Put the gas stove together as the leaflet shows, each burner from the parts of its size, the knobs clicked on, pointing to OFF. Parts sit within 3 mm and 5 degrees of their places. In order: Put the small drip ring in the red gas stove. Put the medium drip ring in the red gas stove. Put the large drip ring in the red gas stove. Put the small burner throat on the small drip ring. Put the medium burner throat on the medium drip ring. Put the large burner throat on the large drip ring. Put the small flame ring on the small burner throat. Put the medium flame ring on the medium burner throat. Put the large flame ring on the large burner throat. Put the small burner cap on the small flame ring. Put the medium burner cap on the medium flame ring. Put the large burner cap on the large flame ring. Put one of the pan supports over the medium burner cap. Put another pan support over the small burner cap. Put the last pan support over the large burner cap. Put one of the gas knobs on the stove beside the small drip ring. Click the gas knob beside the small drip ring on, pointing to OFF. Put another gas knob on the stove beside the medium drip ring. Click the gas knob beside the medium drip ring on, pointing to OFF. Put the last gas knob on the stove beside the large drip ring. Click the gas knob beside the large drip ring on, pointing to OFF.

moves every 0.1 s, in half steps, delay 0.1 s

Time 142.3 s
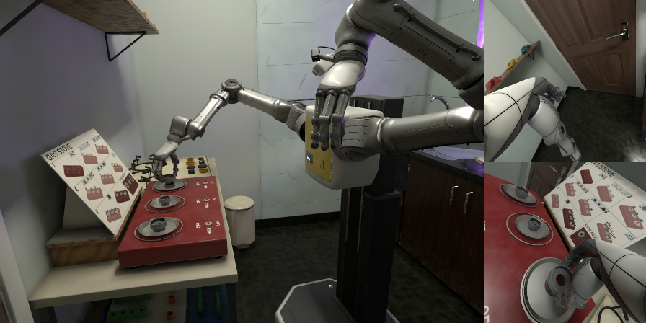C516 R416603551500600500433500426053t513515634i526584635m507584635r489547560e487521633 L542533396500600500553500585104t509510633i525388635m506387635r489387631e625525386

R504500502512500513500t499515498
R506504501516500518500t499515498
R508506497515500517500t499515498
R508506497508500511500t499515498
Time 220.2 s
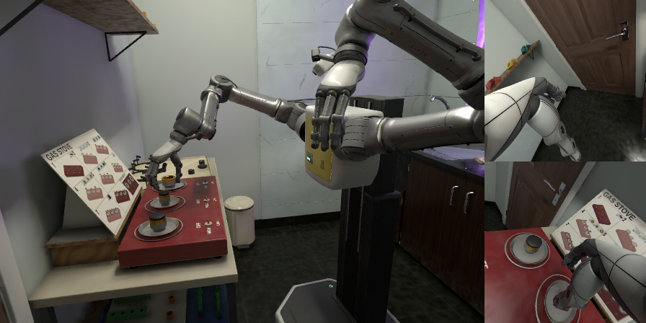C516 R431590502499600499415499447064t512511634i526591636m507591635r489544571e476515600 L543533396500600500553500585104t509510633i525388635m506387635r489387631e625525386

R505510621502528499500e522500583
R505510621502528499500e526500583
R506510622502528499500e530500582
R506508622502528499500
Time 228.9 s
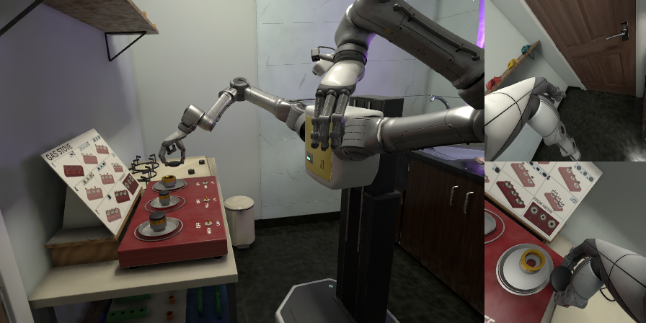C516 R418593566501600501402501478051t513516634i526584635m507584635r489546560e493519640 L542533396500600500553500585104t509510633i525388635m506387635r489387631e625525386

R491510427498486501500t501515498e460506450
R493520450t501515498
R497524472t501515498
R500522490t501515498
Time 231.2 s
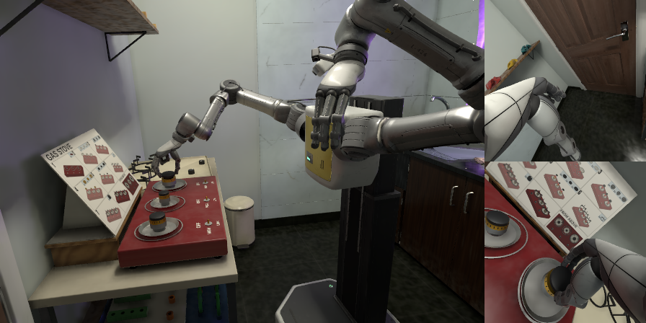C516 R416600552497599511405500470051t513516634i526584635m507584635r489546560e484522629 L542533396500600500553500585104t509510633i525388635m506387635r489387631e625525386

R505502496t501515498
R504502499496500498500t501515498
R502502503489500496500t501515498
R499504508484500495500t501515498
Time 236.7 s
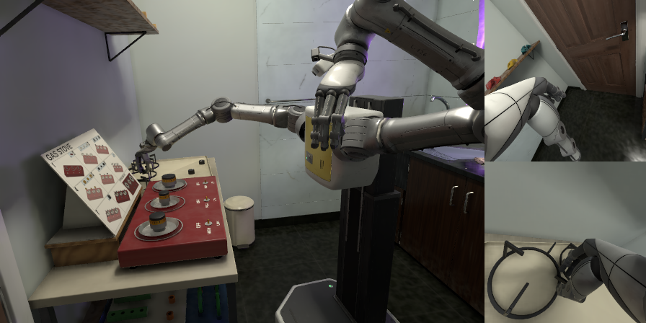C516 R368617614500600500418500557024t515530634i526571636m507571636r489544571e475543621 L542533396500600500553500585104t509510633i525388635m506387635r489387631e625525386

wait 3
Rt500501500i500498500m500498500
Rt501504500i500495500m500495500
Ri500495500m500495500
Rt501504501i500494500m500494500
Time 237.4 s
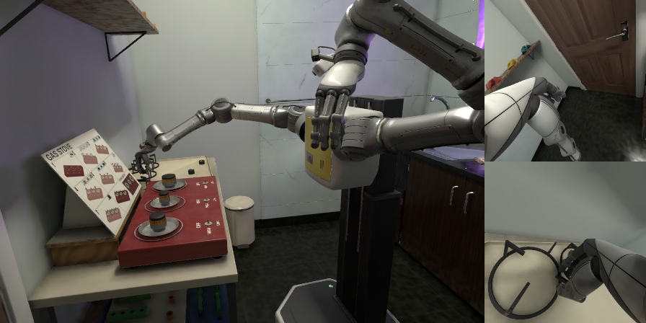C516 R368617614500600500418500557019t516533634i526568636m507568636r489544571e475543621 L542533396500600500553500585104t509510633i525388635m506387635r489387631e625525386

Rt500503501i500494500m500494500
Rt501504500i500494500m500494500
Rt501506500i500494500m500494500
Rt501506500i500494500m500494500
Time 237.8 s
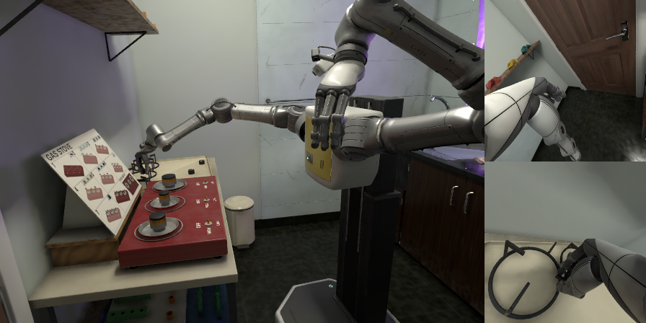C516 R368617614500600500418500557007t516537635i526561636m507561636r489544571e475543621 L542533396500600500553500585104t509510633i525388635m506387635r489387631e625525386

Rt501505500i500495500m500495500
Rt501509497i498495498m500495497
Rt503528487i496486493m499487491r500500497
Rt506544474i494478488m498479486
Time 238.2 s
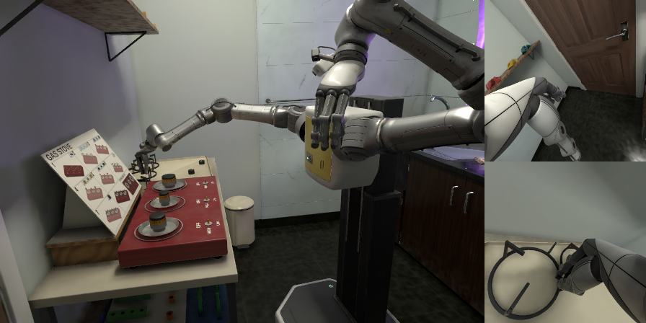C516 R368617614500600500418500557001t517540635i526557636m507557636r489544571e475543621 L542533396500600500553500585104t509510633i525388635m506387635r489387631e625525386

Rt507548469i494476487m497477485r500500497
Rt507547470i493475487m497476485r500500497
Rt507546471r500500497
Rt507546470r500500497
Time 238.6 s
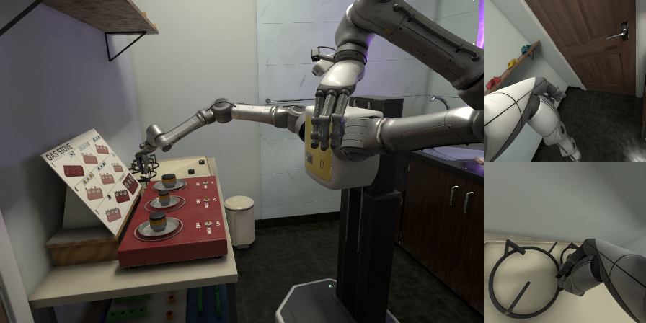C516 R368617614500600500418500557000t517542634i526557635m507557635r489544567e475543621 L542533396500600500553500585104t509510633i525388635m506387635r489387631e625525386

Rt507547470r500501497
R501494502t507547470m498477485r500501497
R503476500t507547470r500501497
R503452500t507547470r500501497
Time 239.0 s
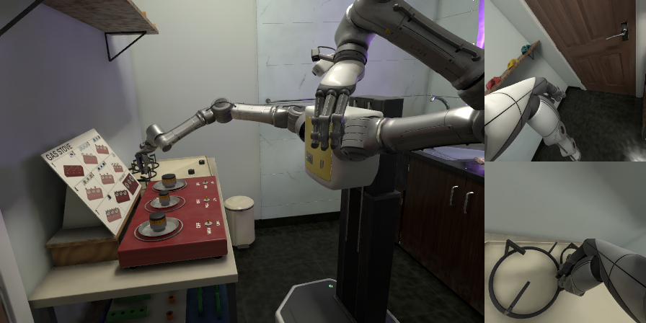C516 R368616614500600500418500557000t517542634i526557636m507556635r489545563e475542621 L542533396500600500553500585104t509510633i525388635m506387635r489387631e625525386

R504422502t507547470i493475486
R506400501500498500500t506546470r500501498e510452500
R515386497500494500500t506546471e515440507
R528386491498488501500t506546471i493474486e524436522
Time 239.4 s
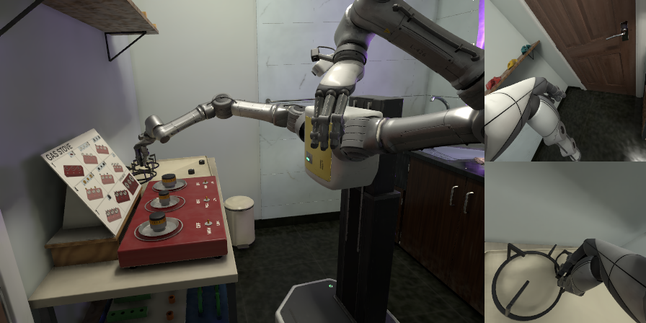C516 R369598614500600501416499555000t517542634i525557636m507556635r489546560e478533623 L542533396500600500553500585104t509510633i525388635m506387635r489387631e625525386

R547392486498482501500t506546471
R563404481497476502500t506546471
R583426474497472502500t506546471
R597448470497470502500t506546471
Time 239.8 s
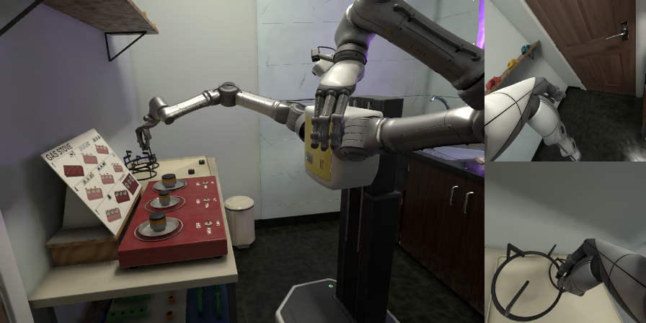C516 R378580611498600500410498544000t517542634i526557636m507556635r489546560e489521635 L542533396500600500553500585104t509510633i525388635m506387635r489387631e625525386

R607470463497470500500t506546471e568472569
R607484456497470500500t506546471e565480561
R599492439496470501500t506546471m498478486e549490546
R589494425496470501500t506546471e534494530
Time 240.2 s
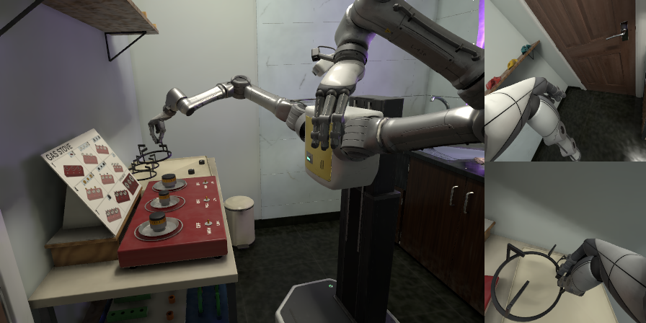C516 R399575603497600499403497524000t517542634i526557636m507556635r489546560e502517648 L542533396500600500553500585104t509510633i525388635m506387635r489387631e625525386

R572496409494470499500t506546471e514494509
R558498400494470499500t506546471e498494494
R545496392496470501500t506546471e483492480
R537496388497470500500t506546471e473492470
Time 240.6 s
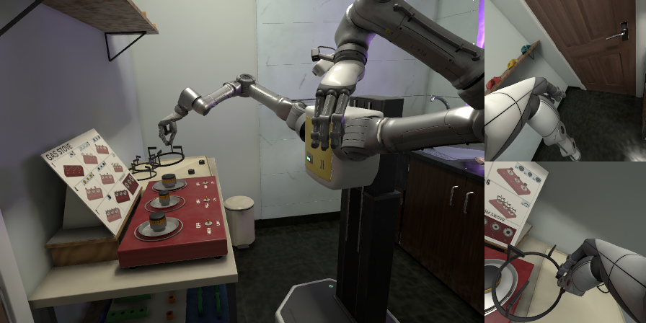C516 R413575584496600496400496504000t517542634i526557636m506556635r489546560e503515648 L542533396500600500553500585104t509510633i525388635m506387635r489387631e625525386

R527496385496470501500t506546471e466492460
R522496385494470499500t506546470e462494456
R516496387494470499500t506546471e458494449
R513496386496470501500t506546470e457496445
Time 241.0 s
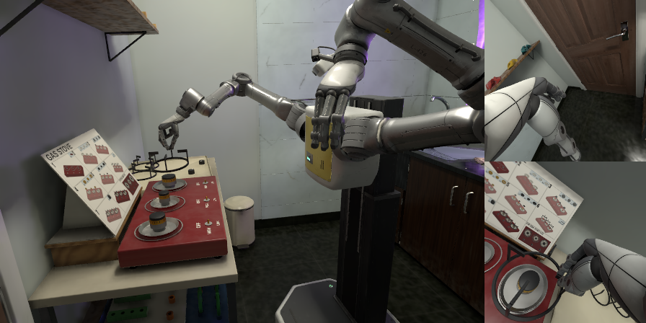C516 R418574558497600494402496480000t517542634i526557636m506556635r489546560e496513640 L542533396500600500553500585104t509510633i525388635m506387635r489387631e625525386

R509496387496470501500t505546471e458494439
R506494386496470501500t505546471
R500492386494470502500t505546471
R500494386493470500500t505546471
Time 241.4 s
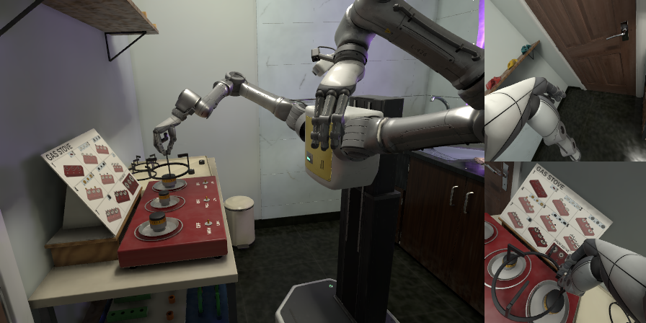C516 R419574537498600492408495462000t517542634i526557636m506556635r489546560e487513626 L542533396500600500553500585104t509510633i525388635m506387635r489387631e625525386

R500496388494472499500t505546471e460504422
R499496387496472501500t505546471i492473485e464504417
R499496387494470502500t505546471e466508413
R497498388494470502500t505546471m498478487e468516412
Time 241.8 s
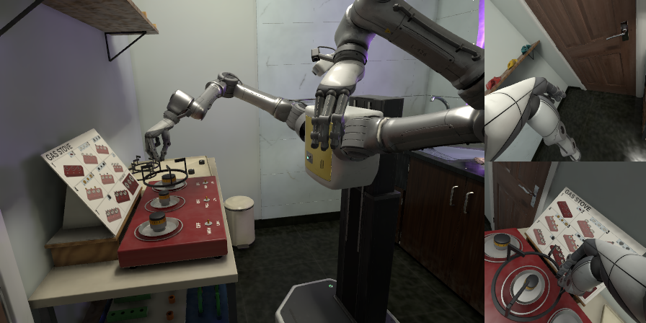C516 R419574513500599490417494444000t517542634i526557636m506556635r489546560e479513610 L542533396500600500553500585104t509510633i525388635m506387635r489387631e625525386

R497500388494470499500t505546471e468522409
R498508390494472499500t505546471e470530405
R498516390494472499500t505546471e473538403
R497526395496472501500t505546471e476546401
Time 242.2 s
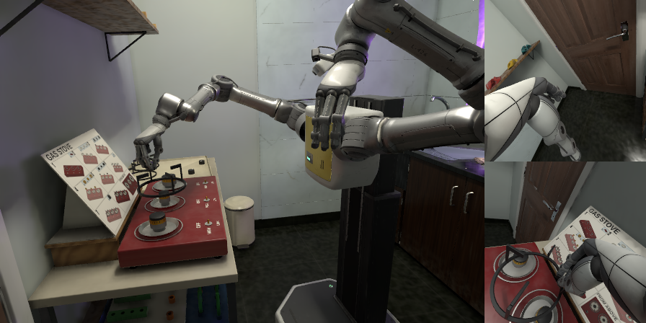C516 R418576486504599487433493426000t517542634i526557636m507556635r489546560e474518591 L542533396500600500553500585104t509510633i525388635m506387635r489387631e625525386

R497536405496478501500t505546471e481550407
R498546420496484501500t505546471e487552418
R499552444496490501500t505546471
R500552466497494500500t505546471
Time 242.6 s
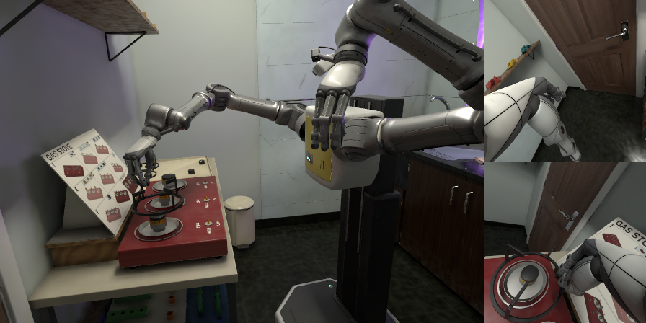C516 R417585468506599487443492418000t517542634i526557636m507556635r489546560e471528574 L542533396500600500553500585104t509510633i525388635m506387635r489387631e625525386

R501546487t505546471
R502534496t505546471
R501520502498500501500t505546471
R501510502t505546471
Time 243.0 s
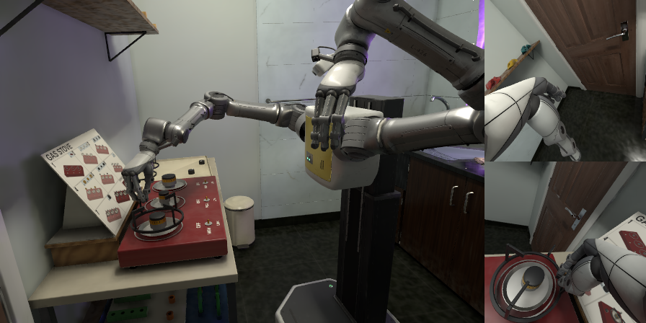C516 R417593466506599486444492418000t517542634i526557636m507556635r489546560e470533572 L542533396500600500553500585104t509510633i525388635m506387635r489387631e625525386

Rt505546471
R502500503t505546471
Rt504546471
Rt504546471
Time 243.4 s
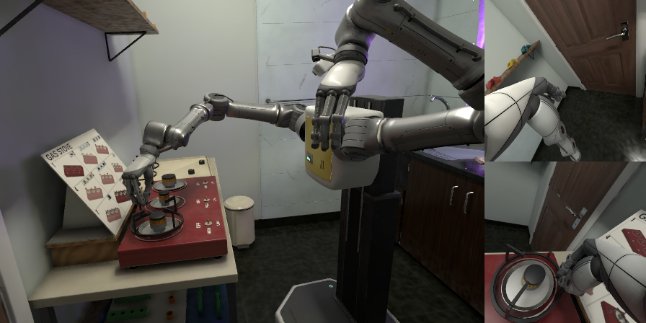C516 R417594466505599486444492418000t517542634i526557636m507556635r489546560e470533572 L542533396500600500553500585104t509510633i525388635m506387635r489387631e625525386

R502496503499500498500t504546471
R505500504499502498500t504546471
R506504505t504546471
R508506507499504498500t504546471
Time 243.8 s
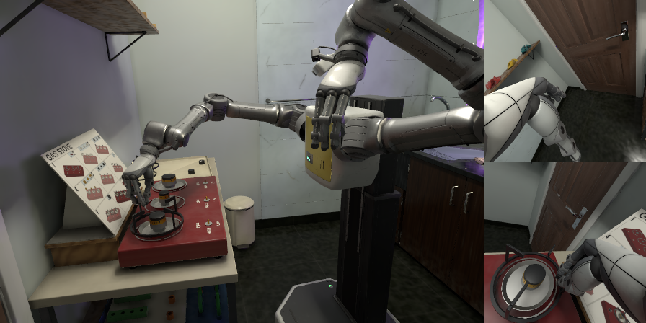C516 R417595466506599486443492418000t517542634i526557636m507556635r489546560e470534572 L542533396500600500553500585104t509510633i525388635m506387635r489387631e625525386

R506508505t504546471
R505508504499502498500t504546471
R502508503t504546471
R502506503t504545471
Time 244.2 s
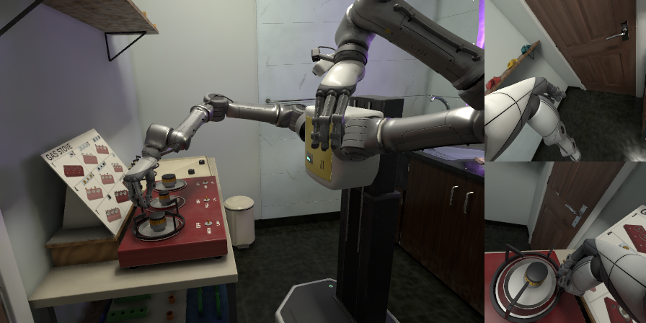C516 R418597466506599486442492419000t517542634i526557636m507556635r489546560e470535573 L542533396500600500553500585104t509510633i525388635m506387635r489387631e625525386

R502506503t504545471
R504504502t504545472
R504504502t504545472
R502502503t504545472
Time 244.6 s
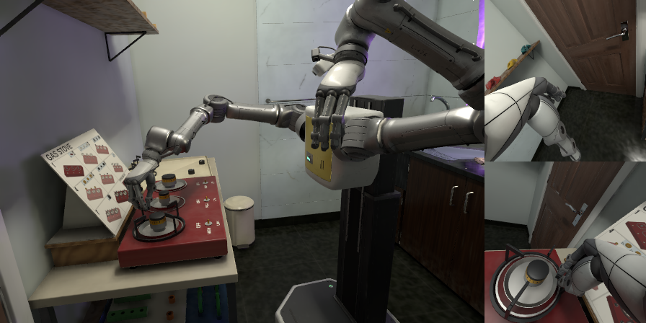C516 R418599466506599486442492419000t517542634i526557636m507556635r489546560e469536573 L542533396500600500553500585104t509510633i525388635m506387635r489387631e625525386

R502502503t504545472
Rt504545472
Rt504545472
Rt504545472
Rt504545472m497478487
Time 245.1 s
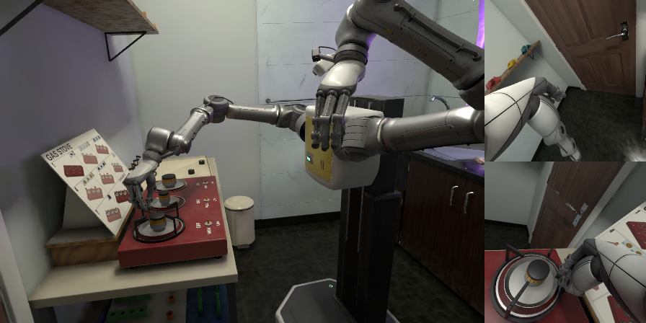C516 R418599466506599486442492419000t517542634i526557636m507556635r489546560e469536573 L542533396500600500553500585104t509510633i525388635m506387635r489387631e625525386

R502504503t502532484i495482491m498485492
R502502503t500508497i499496498m499496498
Rt500499500i501500500m499500500e501500494
Ri502501500m499501500
R502500503t500500499i501501500
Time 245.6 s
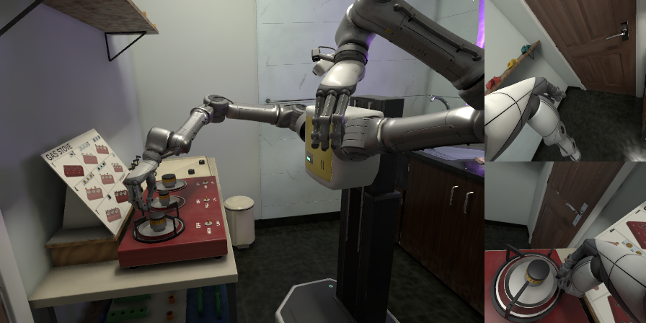C516 R418599466506599485442492419002t517540634i525559636m507558635r489546560e469535572 L542533396500600500553500585104t509510633i525388635m506387635r489387631e625525386

R502498503m500501500
R502496503t500498500i501503500m500503500
Rt499494500i500509499m500509499r500498504
Rt498489500i500511499m500511499r500499506
Rt499492501m500509500r500499507
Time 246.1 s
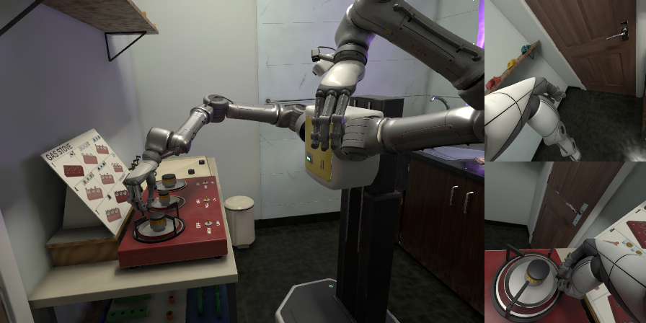C516 R418599466506599485442492419011t516536634i526564635m507564635r489545562e469535572 L542533396500600500553500585104t509510633i525388635m506387635r489387631e625525386

Rt499496501r500499506
R502492503r500499505
R502474503t500501500i499500501r500499504
R504454502
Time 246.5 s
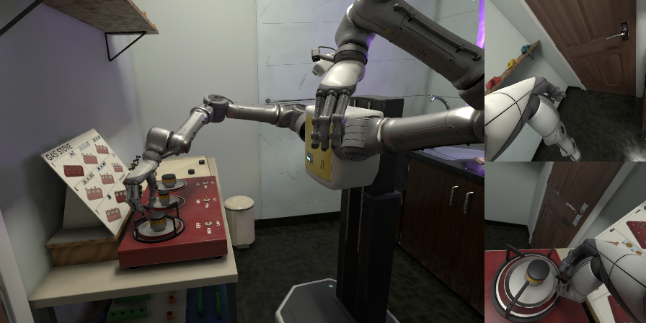C516 R418598466506599486442492419024t515530635i526571635m507570635r489544570e470534573 L542533396500600500553500585104t509510633i525388635m506387635r489387631e625525386

R510436503
R522430506e509458506
R538440507
R549458509
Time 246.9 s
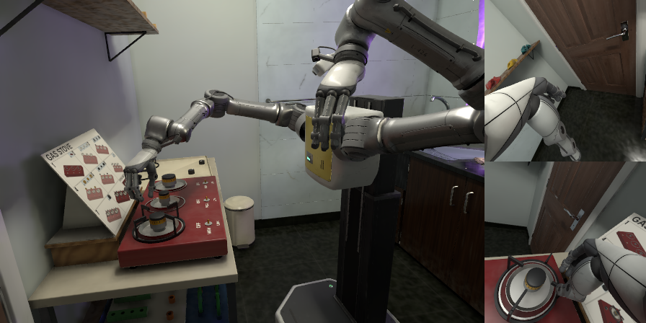C516 R421586467506599485442492419024t515530634i525570636m507570635r489544571e471526575 L542533396500600500553500585104t509510633i525388635m506387635r489387631e625525386

R547476510
R536484508500500500500
R521494505
R510498503
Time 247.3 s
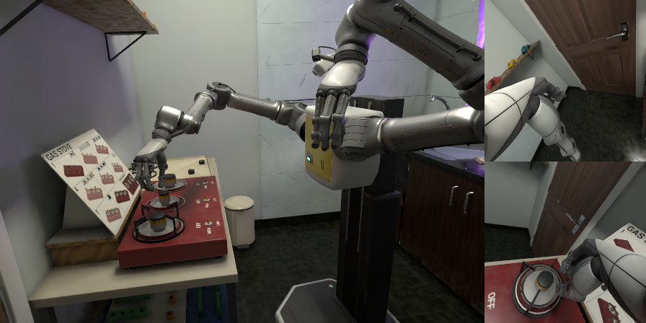C516 R429582468506599485442491419024t515530634i525570636m507570635r489544571e472522579 L542533396500600500553500585104t509510633i525388635m506387635r489387631e625525386

hold
hold
B500498500
B501491500
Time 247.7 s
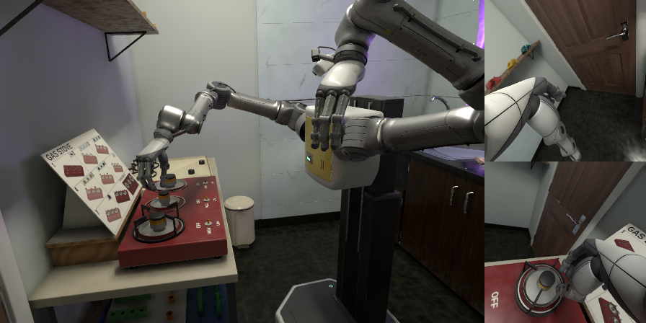C516 R429582468506599485442492419024t515530634i525570636m507570635r489544571e472522579 L542533396500600500553500585104t509510633i525388635m506387635r489387631e625525386

B503479500
B506465500
R497498512 B507452500
B509443500
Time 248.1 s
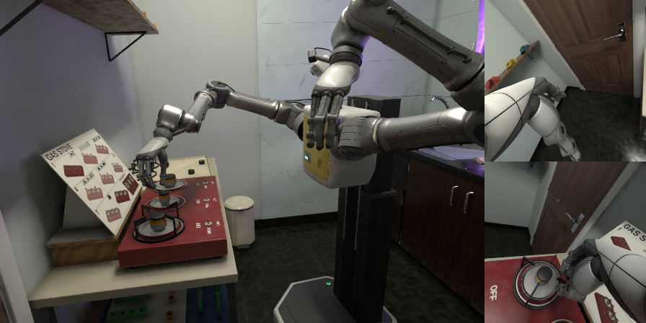C516 R424582480506599486442492419024t515530634i525570636m507570635r489544571e467522592 L538533407499600501553500585104t509510633i525388635m506387635r489387631e619524398

B509437500
B510435500
B510435500
B509439499
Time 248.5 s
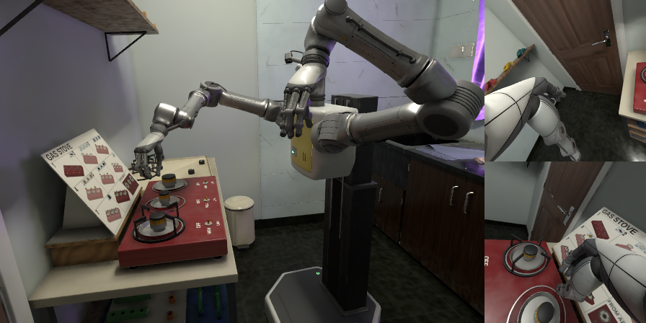C516 R416582502506599485442492419024t515530634i525570636m507570635r489544571e458522616 L529533430500600500553500585104t509510633i525388635m506387635r489387631e610525422

B508446499
B507456500
B505468500
B503481500
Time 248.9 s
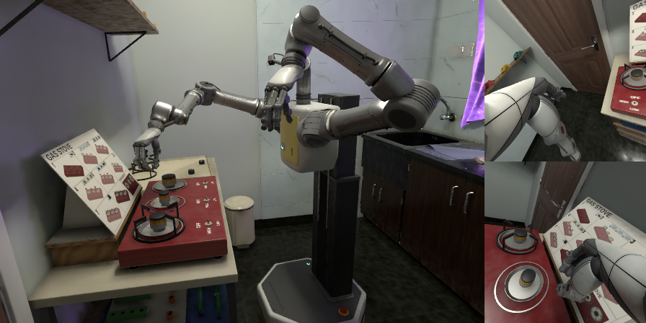C516 R408582522506599485442491419024t515530634i525570636m507570635r489544571e451522633 L521532450500600500553500585104t509510633i525388635m506387635r489387631e603525440

hold
hold
hold
hold
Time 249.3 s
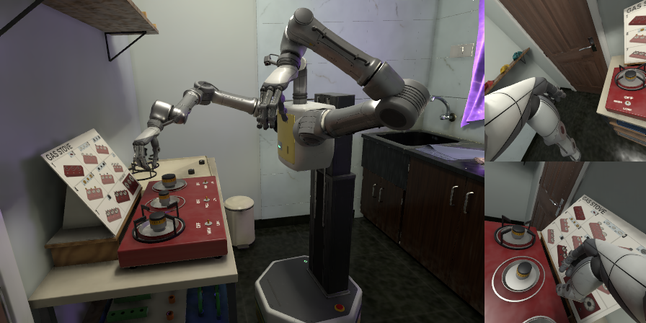C516 R407582524506599486442492419024t515530634i525570636m507570635r489544571e450522635 L520533451499600500553500585104t509510633i525388635m506387635r489387631e602525442

hold
hold
hold
hold
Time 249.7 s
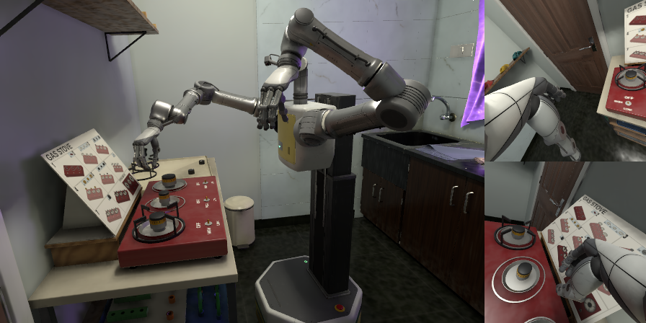C516 R407582525506599485442492419024t515530634i525570636m507570635r489544571e450522635 L520533452500600500553500585104t509510633i525388635m506387635r489387631e602525442

hold
hold
R495502524
R486508545
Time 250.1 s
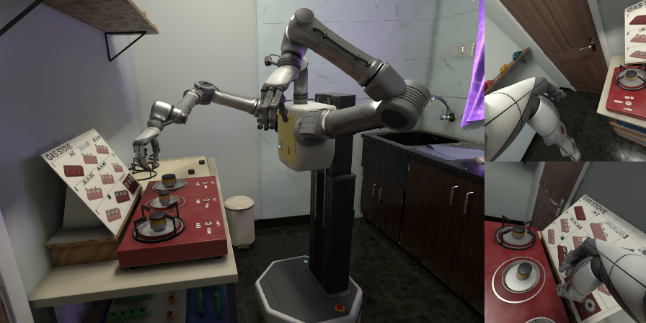C516 R407582524506599486442492419024t515530634i525570636m507570635r489544571e450522636 L520533452500600500553500585104t509510633i525388635m506387635r489387631e602525442

R477512569500500500500
R473516582503500500500
R467516594e501510562
R466520599504498502500e503508562
